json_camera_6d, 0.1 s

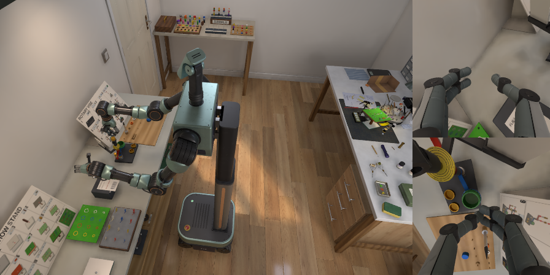R -617 -20 1655, 0 66 75, -97 -18 15, 0, tips 0 -5 145, 12 4 146, -12 4 146. L -703 174 1425, -66 6 75, 75 -3 66, 36, tips 0 27 145, 12 -26 147, -12 -26 147. Base. Camera 1384, 0 -66 -75
{"right": {"position": [-0.617, -0.020, 1.655], "rotation": [-0.229, 0.731, -0.642, -0.973, -0.176, 0.147], "gripper": 0.000, "thumb": [0.000, -0.005, 0.145], "index": [0.012, 0.004, 0.146], "middle": [-0.012, 0.004, 0.146]}, "left": {"position": [-0.703, 0.174, 1.425], "rotation": [-0.063, -0.998, 0.028, 0.750, -0.029, 0.660], "gripper": 0.036, "thumb": [0.000, 0.027, 0.145], "index": [0.012, -0.026, 0.147], "middle": [-0.012, -0.026, 0.147]}, "base": [0.000, 0.000, 0.000]}

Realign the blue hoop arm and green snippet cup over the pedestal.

{"right": {"position": [-0.617, -0.020, 1.654], "rotation": [-0.229, 0.731, -0.642, -0.973, -0.176, 0.147], "gripper": 0.000, "thumb": [0.000, -0.002, 0.144], "index": [0.012, 0.002, 0.145], "middle": [-0.012, 0.002, 0.145]}, "left": {"position": [-0.698, 0.181, 1.422], "rotation": [-0.096, -0.995, 0.018, 0.738, -0.059, 0.672], "gripper": 0.036, "thumb": [0.000, 0.028, 0.145], "index": [0.012, -0.027, 0.147], "middle": [-0.012, -0.027, 0.146]}, "base": [0.000, 0.000, 0.000]}
